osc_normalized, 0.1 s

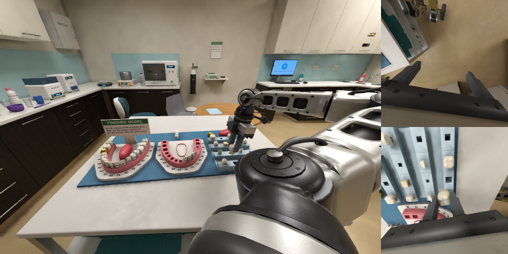R 163 -541 963, 9 9 -99, -74 67 0, 28. L 376 299 1241, 0 0 -100, 0 100 0, 110. Base. Head -58 28. Camera 88 -77 1287, 47 -75 -47, -85 -53 0

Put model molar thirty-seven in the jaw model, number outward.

[0.157, -0.017, 0.001, -0.007, 0.014, 0.277, 1.00, 0.000, 0.000, 0.000, 0.000, 0.000, 0.000, -1.00, 0.000, 0.000, 0.000, 0.000, 0.000]
